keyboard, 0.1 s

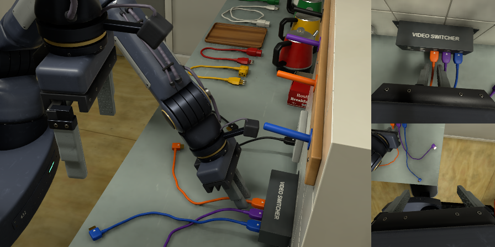R -113 304 381, 0 100 0, -12 0 -99, 110. L 110 584 532, 49 86 -15, -30 0 -96, 18. Camera 648, 0 60 80, 100 0 0

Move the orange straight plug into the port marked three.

L> a7 r13 w2 z26
